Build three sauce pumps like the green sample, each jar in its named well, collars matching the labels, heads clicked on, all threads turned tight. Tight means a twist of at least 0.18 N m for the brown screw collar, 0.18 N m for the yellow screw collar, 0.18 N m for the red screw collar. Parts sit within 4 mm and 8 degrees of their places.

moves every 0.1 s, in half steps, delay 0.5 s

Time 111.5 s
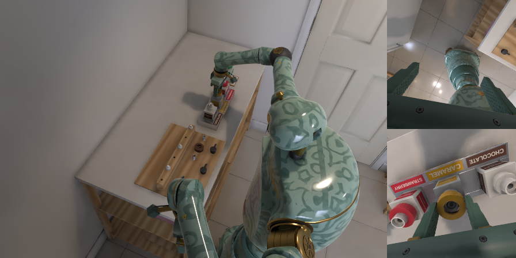C551 R538793554500600500453500412045e595707521 L498724340500600499515501599110e522675273

R501500498500500500504
R501502498
R502504501
R500504500500506500500
R500502500500544500500
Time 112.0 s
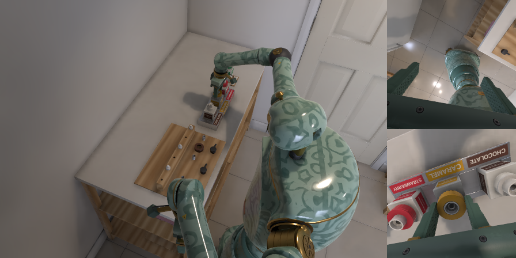C551 R538794554500600500453500412045e595708522 L498724340500600499515501599110e522675273

R501504498500584500500
R501504498497606500500
R501504498497612500500
R500504500497612500500
R501504498498612499500
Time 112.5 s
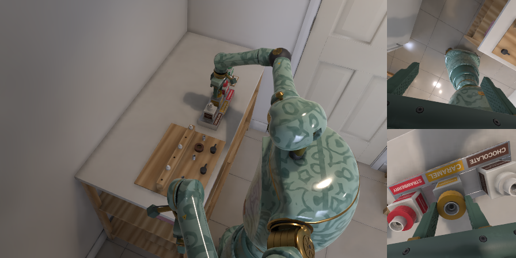C551 R538794554500600501449500414046e595708522 L498724340500600499515501599110e522675273

R501504498498612499500
R501504498499612502500
R501504498499612502500
R501504498497612500500
R500504500497612500500
